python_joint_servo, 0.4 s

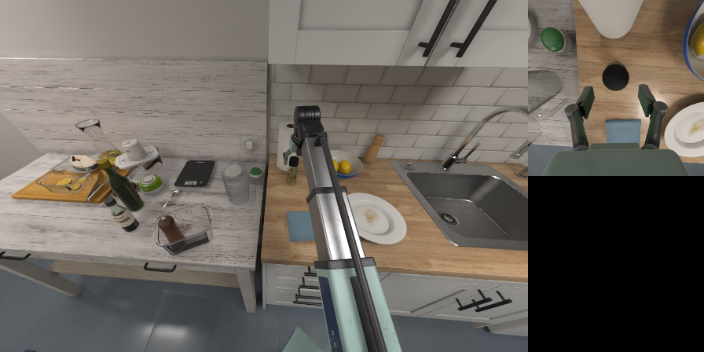R joints -48 112 134 137 -1 -97 2, 549 542 146, 18 18 -97, 71 -71 0, 72. Torso joints 513. Base. Camera 16 227 600, 55 51 -66, 68 -73 0
arm.servo_j([-0.829, 1.954, 0.134, 0.137, -0.011, -1.694, 0.039])
arm.gripper.move(0.072)
torso.move(0.513)
base.move(0.000, 0.000, 0.000)

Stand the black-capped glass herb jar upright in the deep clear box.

arm.servo_j([-0.825, 1.911, 0.143, 0.146, -0.010, -1.648, 0.036])
arm.gripper.move(0.066)
